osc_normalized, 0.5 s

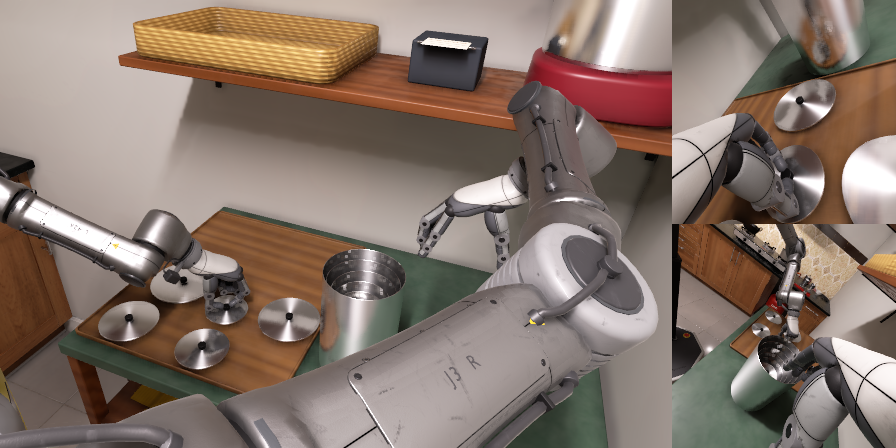R 728 -24 299, 0 -1 -100, -45 89 0, 104, tips 9 -10 133, 25 113 135, 6 113 135, -12 113 131. L 523 390 18, 0 0 -100, -95 30 0, 2, tips 18 -37 122, 19 -63 123, 7 -47 71, -11 -44 63. Base. Camera 153 -344 733, 58 62 -52, 75 -66 5

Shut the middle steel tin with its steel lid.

[0.002, 0.000, -0.001, 0.000, 0.000, 0.000, -0.99, 0.000, 0.000, 0.000, 0.000, 0.000, 0.000, 0.000, 0.000, 0.000, 0.000, 0.000, 0.000, 0.050, -0.104, 0.489, -0.001, 0.005, -0.006, 1.00, -0.007, 0.037, 0.013, -0.007, -0.031, 0.017, 0.000, -0.003, -0.012, 0.000, -0.005, -0.006, 0.000, 0.000, 0.000]
